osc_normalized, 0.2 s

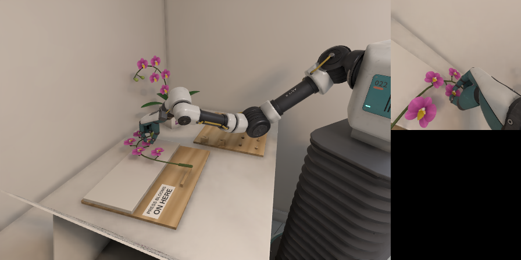R 604 -508 892, 9 -10 -99, 68 -72 14, 3, tips 15 34 124, 16 60 126, 7 45 63, -10 43 56, -22 42 50. Base. Camera 824 236 1333, -45 -77 -46, -87 50 2

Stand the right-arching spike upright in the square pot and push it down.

[0.000, 0.000, -0.015, 0.000, 0.000, 0.000, 1.00, 0.000, 0.000, 0.000, 0.000, 0.000, 0.000, 0.000, 0.000, 0.000, 0.000, 0.000, 0.000, 0.000, 0.000, 0.000, 0.000, 0.000, 0.000]
